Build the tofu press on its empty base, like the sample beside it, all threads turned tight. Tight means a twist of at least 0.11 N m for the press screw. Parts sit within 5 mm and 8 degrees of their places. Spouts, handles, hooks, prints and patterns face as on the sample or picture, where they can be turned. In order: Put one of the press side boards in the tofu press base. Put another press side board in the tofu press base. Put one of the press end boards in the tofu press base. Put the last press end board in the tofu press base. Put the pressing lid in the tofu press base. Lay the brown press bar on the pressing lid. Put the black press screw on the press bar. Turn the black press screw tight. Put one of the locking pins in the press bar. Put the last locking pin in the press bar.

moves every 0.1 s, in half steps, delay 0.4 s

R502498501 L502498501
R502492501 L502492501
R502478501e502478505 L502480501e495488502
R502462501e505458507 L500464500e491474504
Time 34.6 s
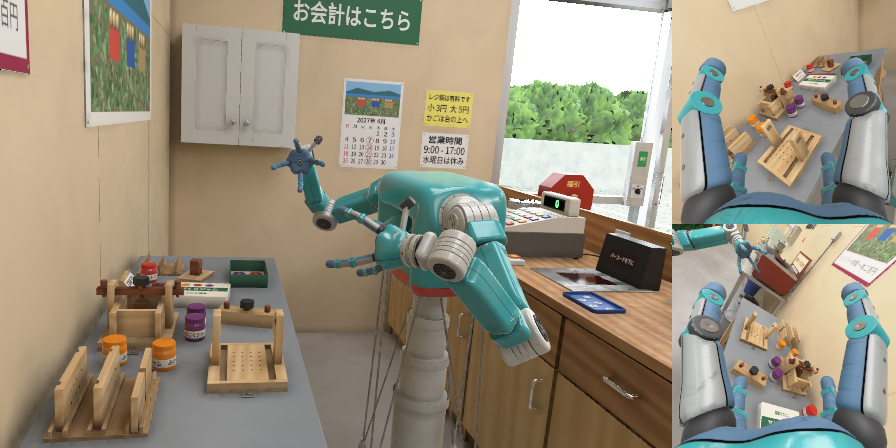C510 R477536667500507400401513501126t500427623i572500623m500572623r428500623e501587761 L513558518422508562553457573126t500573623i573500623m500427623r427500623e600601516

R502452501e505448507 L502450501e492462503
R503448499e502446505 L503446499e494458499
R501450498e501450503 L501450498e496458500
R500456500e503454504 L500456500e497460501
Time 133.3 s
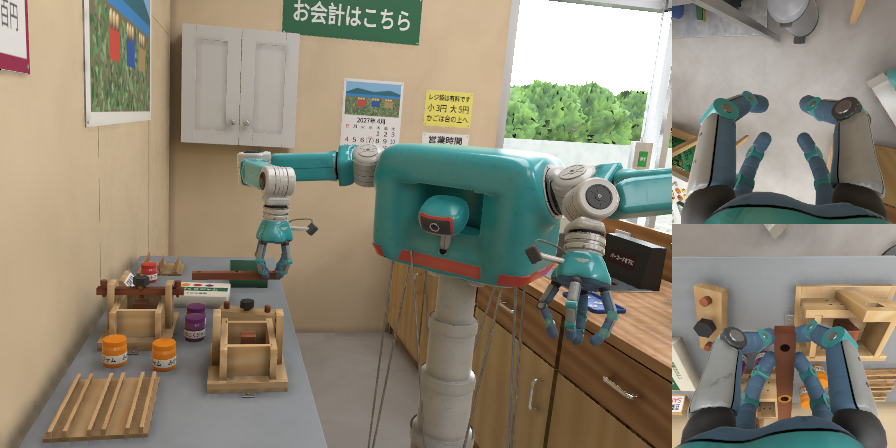C510 R473590567499600500442500418024t500483622i520500622m500520623r482500622e449536637 L596574452484591461417509555044t500529623i529500623m500471623r471500623e676514481

R597498464i468501478m502467476r530501480
R598498469i468501478m502467476r530501480
R598496474i468501478m502467476r530501480
R600498479i468501478m502467476r530501480
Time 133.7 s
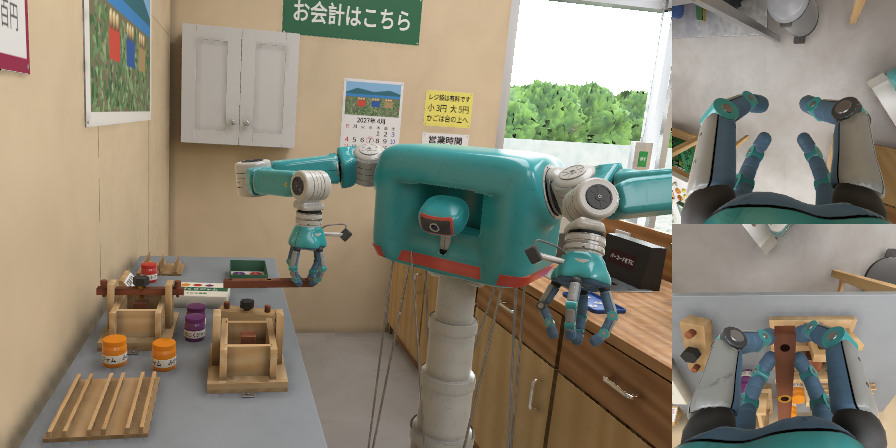C510 R493590556500600500442500418024t500483622i520500622m500520623r482500622e451540618 L596574452484591461417509555044t500529623i529500623m500471623r471500623e676514481

R595506485i468501478m502467476r530501480
R584518489i468501478m503467476r530501480
R561538495i468501478m503467476r530501480
R539554497i468501478m503467476r530501480
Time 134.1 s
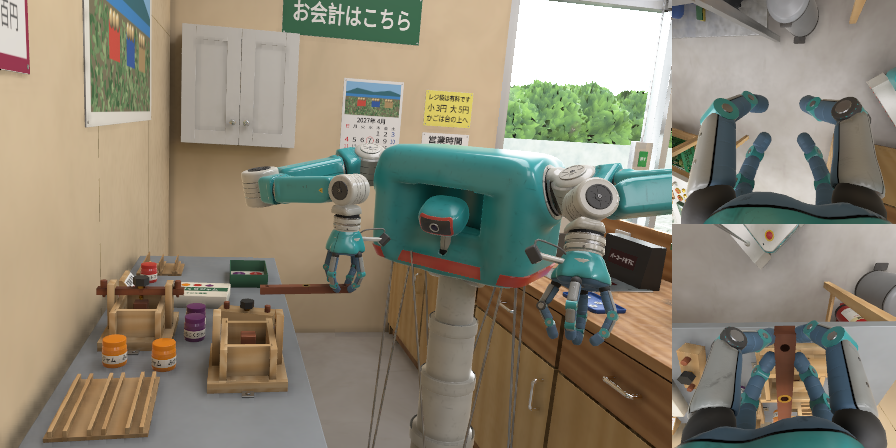C510 R514590550500600500442500418024t500482622i520500622m500520623r482500622e459544600 L596574452484591461417509555044t500529623i529500623m500471623r471500623e676515481

R518552500i468501478m503467476r530501480
R506540501i468501478m503467476r530501480
R501522503i467501478m503467476r530501480
Ri467501478m503467476r530501480
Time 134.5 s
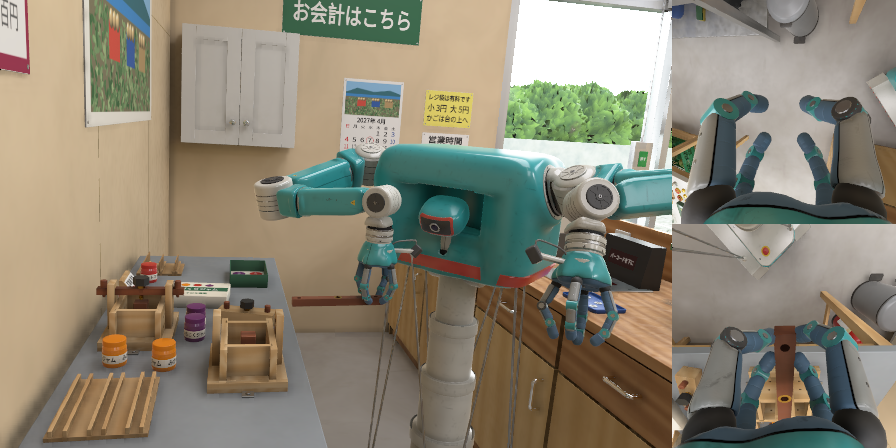C510 R530596548500600500442500418024t500482622i520500622m500520623r482500622e468548587 L597574452484591461417509555044t500529623i529500623m500471623r471500623e676515481

Ri467501478m503467476r530501480
R500496500i467501478m503467476r530501480
R498496499i467501478m503466476r530501480
R486500497501500503500i467501478m503466476r530501480
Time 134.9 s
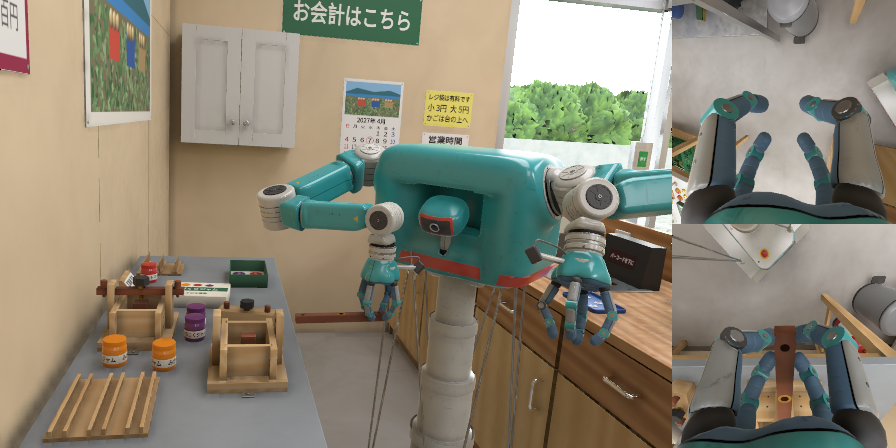C510 R531604548500600500442500418024t500482622i520500622m500520623r482500622e471554587 L596574452484591461417509555044t500529623i529500623m500471623r471500623e676515481

R474506498500500504500i467501478m503466476r530501480
R474512498498500504500i467501478m503466476r530501480
R482514500498500504500t501522488i467501478m503466476r529501481
R493508501t501522488i467501478m503466476r529501481
Rt501522488i467501478m503466476r529501481
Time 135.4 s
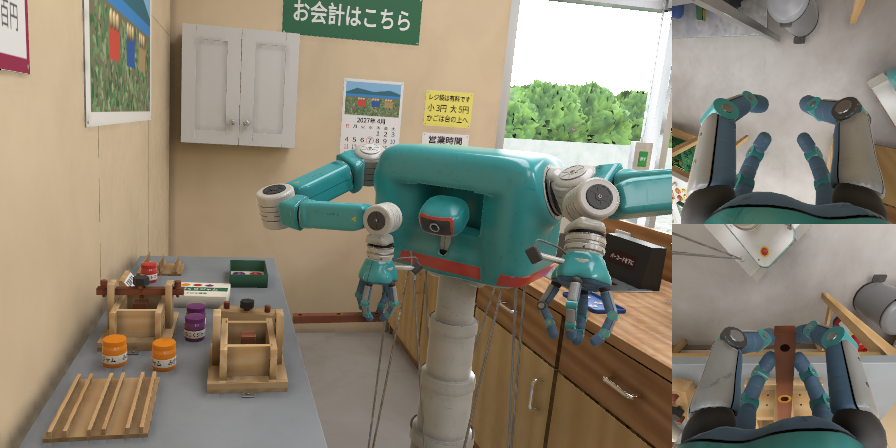C510 R529604547499600500442500418024t500482622i520500622m500520623r482500622e470553587 L597574452484591461417509555044t500529623i529500623m500471623r471500623e676515481

Rt501522487i467501478m503466476r529501480
Rt501522487i467501478m503466476r529501481
Rt501522487i467501478m503466476r529501481
R498498499500498500500t501522487i467501478m503466476r529501481
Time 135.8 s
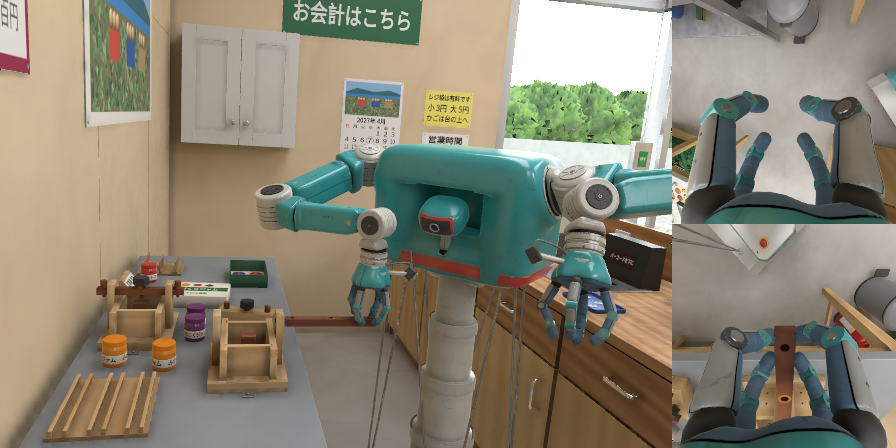C510 R526607547497600499442498418024t500482623i520500622m500520623r482500622e468554590 L597574452484591461417509555044t500529623i529500623m500471623r471500623e676515481

R494498499t501522487i467501478m503466476r529501481
R491498500502500501500t501522487i467501478m503466476r529501481
R491498500t501522487i467501478m503466476r529501481
R492496498t501522487i467501478m503466476r529501481
R494496499t501522487i467501478m503466476r529501481
Rt501522487i467501478m503466476r529501481
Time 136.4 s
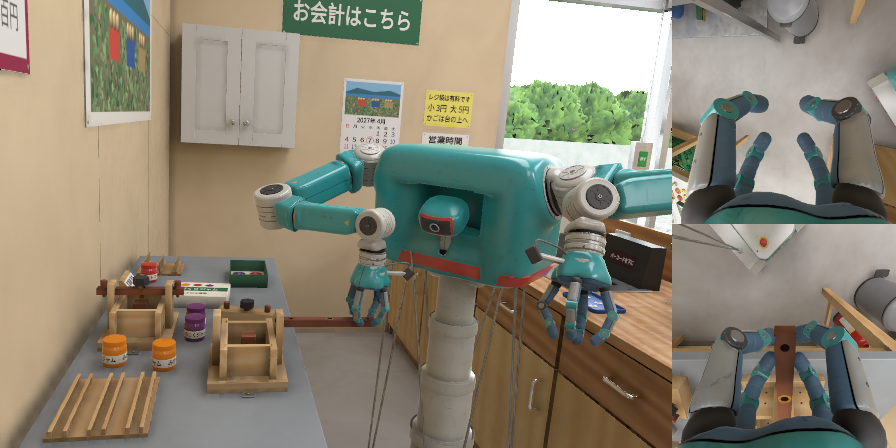C510 R525607547498600500443498418024t500482623i520500622m500520623r482500622e468554590 L596574452484591461417509555044t500529623i529500623m500471623r471500623e676515481

R499498502t501522488i467501478m503466476r529501481
Rt501522488i467501478m503466476r529501481
Rt501522487i467501478m503466476r529501481
R497498501t501522487i467501478m503466476r529501481
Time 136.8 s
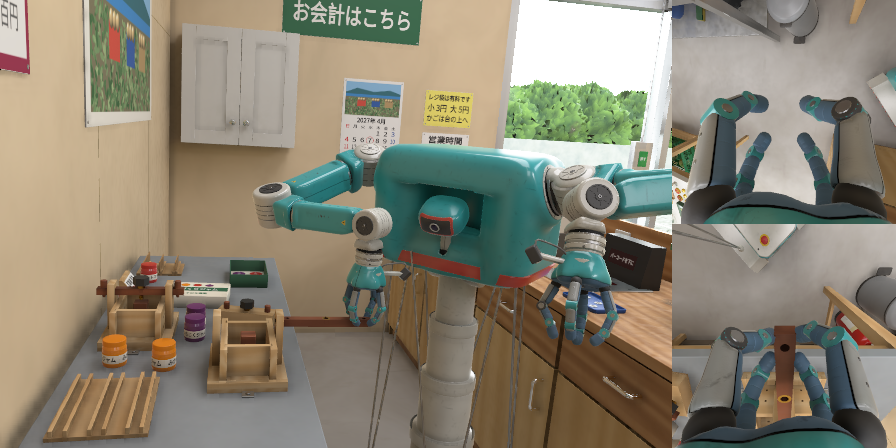C510 R523607546497600500443499418024t500482623i520500622m500520623r482500622e467553591 L596574452484591461417509555044t500529623i529500623m500471623r471500623e676515481

R481498497t501522487i467501478m503466476r529501481
R462496494t501522487i467501478m503466476r529501481
R448496492t501522487i467501478m503466476r529501481
R442498491t501522488i467501478m503466476r529501482
R440498490t501522488i467501478m503466476r529501482
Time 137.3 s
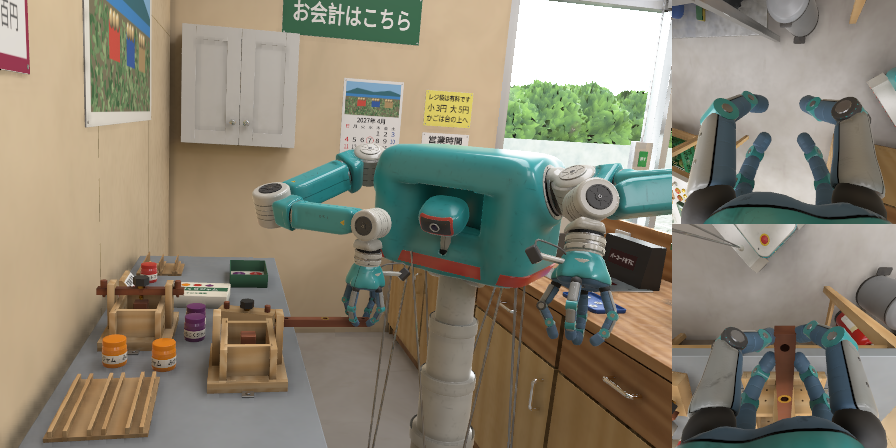C510 R522607546497600500443499418024t500482623i520500622m500520623r482500622e467553591 L597574452484591461417509555044t500529623i529500623m500471623r471500623e676515481

R437496491t501522488i467501478m503466476r529501482
R437496491t501522487i467501478m503466476r529501481
R440498490t501522487i467501478m503466476r529501481
R450498493t501522487i467501478m504466476r529501481
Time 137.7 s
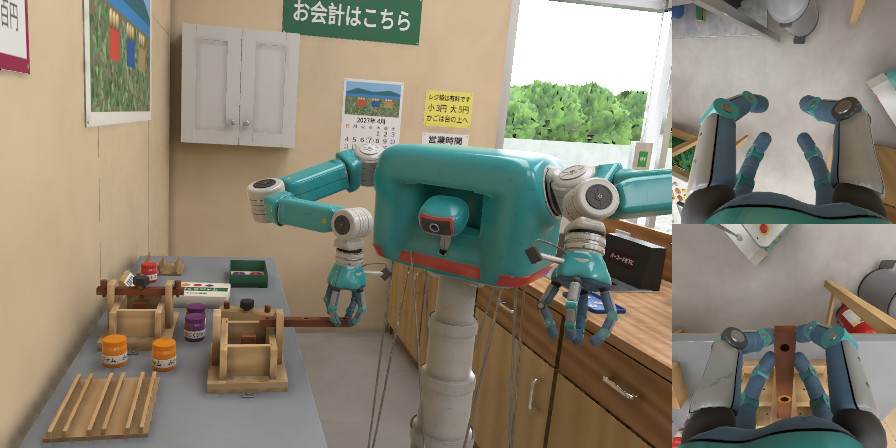C510 R511607544498600500443499418024t500482623i520500622m500520623r482500622e463551596 L596574452484591461417509555044t500529623i529500623m500471623r471500623e676515481

R462496494i467501478m504466476r529501482
R479498498i467501478m504466476r529501482
Ri467501478m504466476r529501482
Ri467501478m504466476r529501482
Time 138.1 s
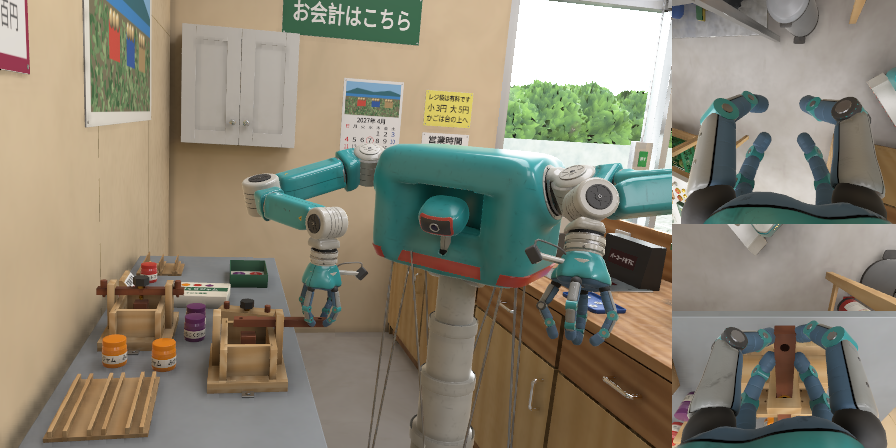C510 R498607542498600500443499418024t500482623i520500622m500520623r482500622e459549601 L596574452484591461417509555044t500529623i529500623m500471623r471500623e676515481

Ri467501478m504466476r529501482
Ri467501478m504466476r529501482
Ri467501478m504466476r529501482
Rt501522488i467501478m504466476r528501482
R502498501t501522488i467501478m504466476r528501482
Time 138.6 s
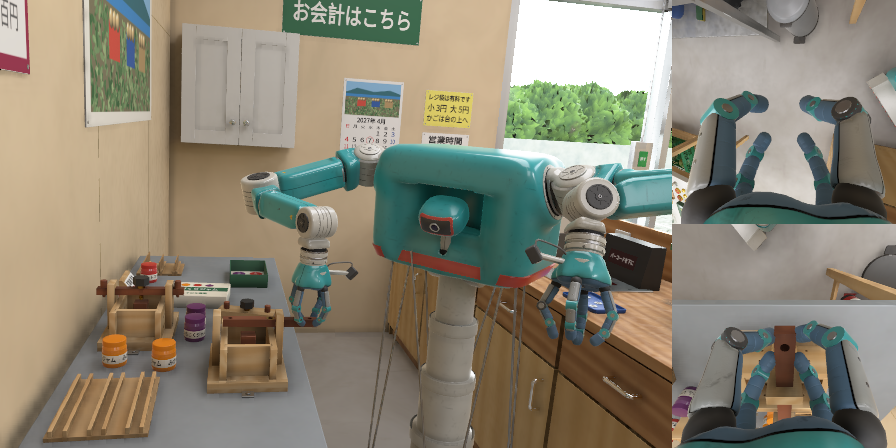C510 R494607541498600500443499418025t500482623i520500622m500520623r482500622e458548603 L596574452484591461417509555044t500529623i529500623m500471623r471500623e676515481

Rt501522488i467501478m504466476r528501482
R502498501t501522487i467501478m504466476r528501482
Rt501522487i467501478m504466476r528501482
Rt501522487i467501478m504466475r528501482
R500498500t501522487i467501478m504466475r528501482
R496498500t501522487i467501478m504466475r528501482
R492498498t501522487i467501478m504466475r528501482
R489498499t501522487i467501478m504466475r528501482
R489498499t501522487i467501478m504466475r528501482
R487498498501500498500t501522487i467501478m504466475r528501482
R485498499t501522487i467501478m504466475r528501482
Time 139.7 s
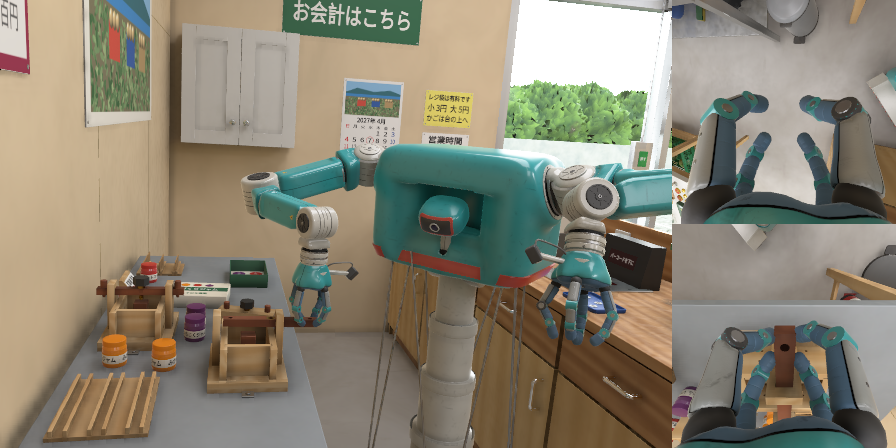C510 R493607541497600500443499418025t500482623i520500622m500520623r482500622e458548603 L597574452484591461417509555044t500529623i529500623m500471623r471500623e676515481

Rt501522487i467501478m504466475r528501482
Rt501522487i467501478m504466475r528501482
R500498500t501522487i467501478m504466475r528501482
Rt501522487i467501478m504466475r528501482
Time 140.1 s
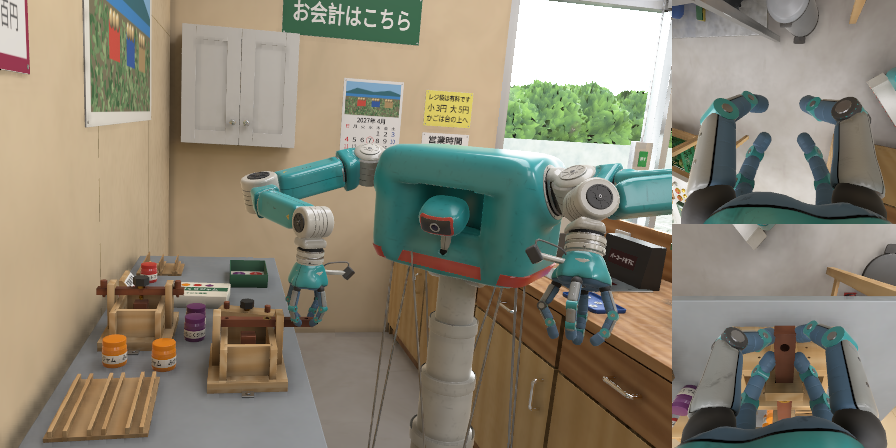C510 R491607541498600500443499418024t500482623i520500622m500520623r482500622e458548604 L597574452484591461417509555044t500529623i529500623m500471623r471500623e676515481

Rt501522487i467501478m504466475r528501482
Rt500512495i482501491m502481490r515501493
R500498500t500501500i499500500m500499500r501500500
Rt500499500i501500500m500501500r499500500
Rt500497500i502500500m500503500r497500500
Rt500497499i503500499m500503499r497500499
Rt500493500i506500500m500506500r494500500
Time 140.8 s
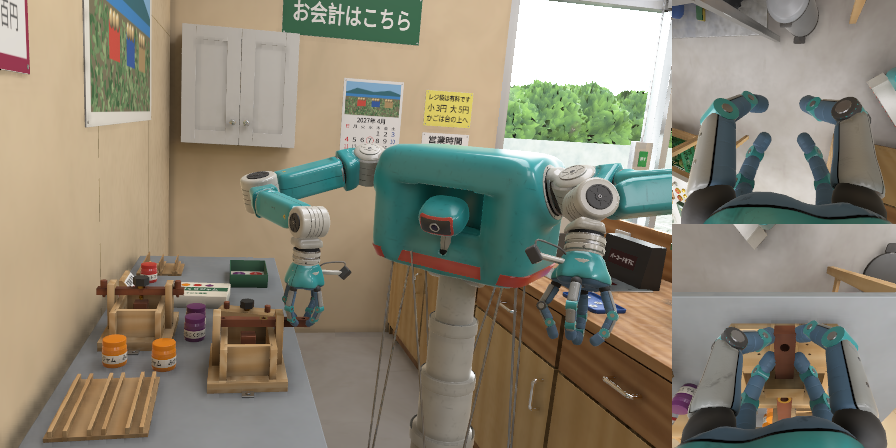C510 R490607540498600501443500418026t500481623i521500623m500521623r481500623e457548604 L597574452484591461417509555044t500529623i529500623m500471623r471500623e676515481

R510498503499500502500t500492499i507500500m500506500r493500500
R522498505t500495500i504500501m500503501
R537496507499500506500i500500501r498500500
R552496508499500511500i499500500m500499500e514498471
R555498507499500515500e519496463
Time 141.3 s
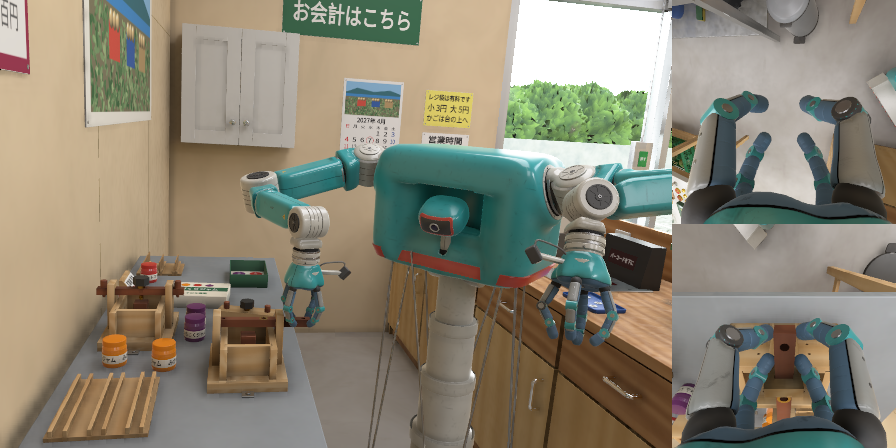C510 R490607540498600501443500418035t500477623i525500623m500525623r477500622e457548604 L596574452484591461417509555044t500529623i529500623m500471623r471500623e676515481

R550498503497500519500
R538500495495500522500
R526502484495500522500
R512502481496500521500
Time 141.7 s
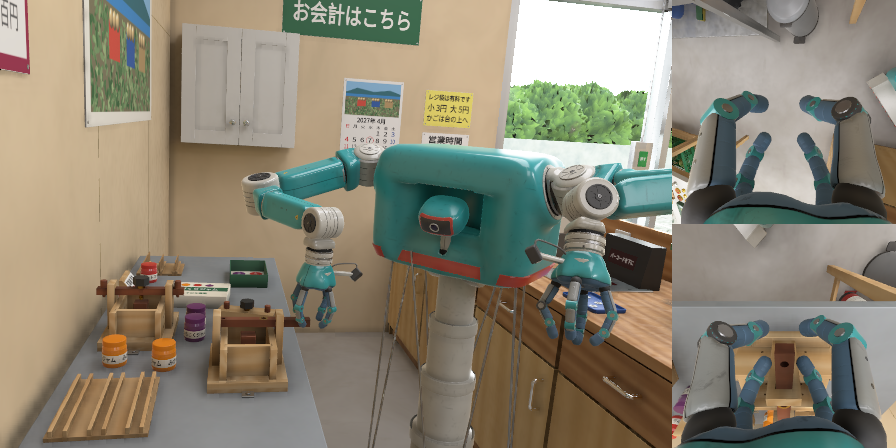C510 R497607542494600500443496418043t500472623i528500623m500528624r472500623e459548601 L596574452484591461417509555044t500529623i529500623m500471623r471500623e676514481

R496500485498500517500
R485500490499500511500
R474498494
R470498496
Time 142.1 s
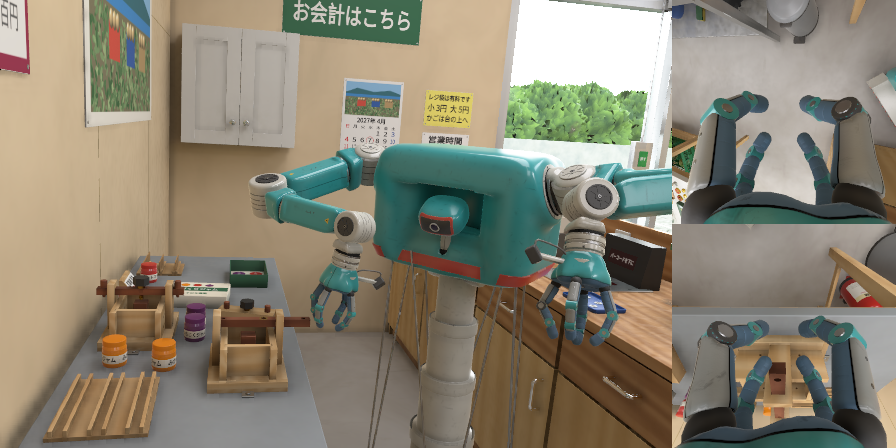C510 R505607540478598497444485418042t500472623i528500623m500528623r472500623e465548592 L596574452484591461417509555044t500529623i529500623m500471623r471500623e676514481

R470498498
R472498497
R473496495
R481496497r500500501
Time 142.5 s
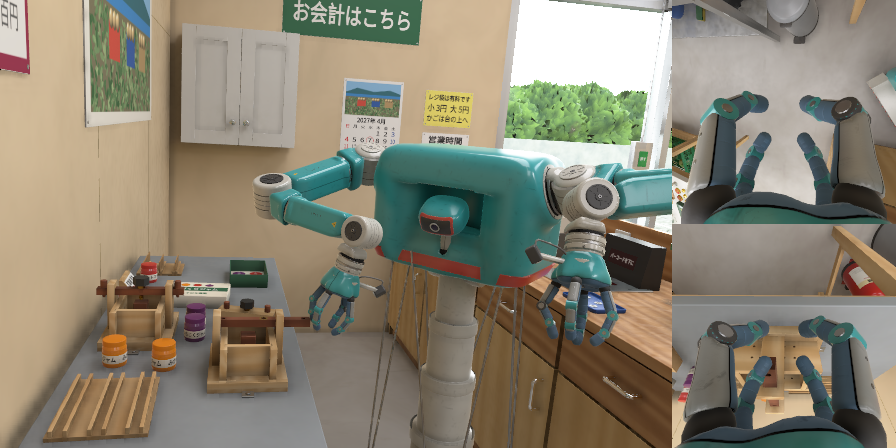C510 R502608537470595497446480418042t500472623i528500623m500528623r472500623e466547589 L596574452484591461417509555044t500529623i529500623m500471623r471500623e676514481

R491498500
hold
R502498501499500502500
hold
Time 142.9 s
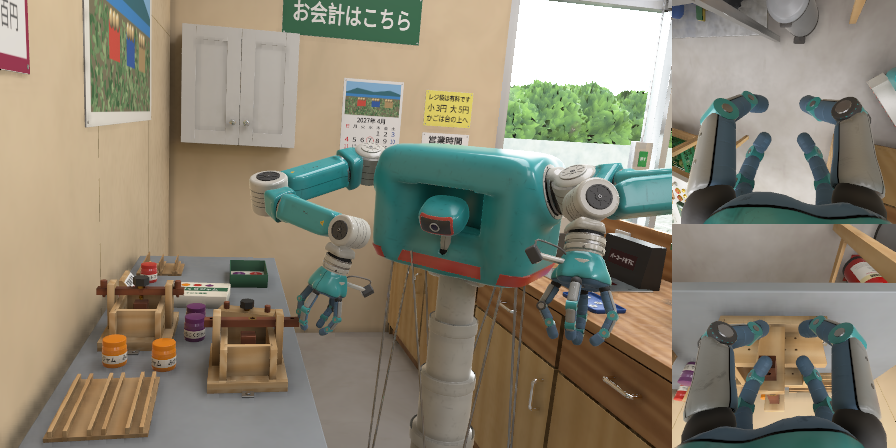C510 R496608536470595497446480418042t500472623i528500623m500528623r473500623e464546592 L596574452484591461417509555044t500529623i529500623m500471623r471500623e676514481

hold
R504494502t500498500i502500500m500503500r497500500
R505490503
R504474502i502500500
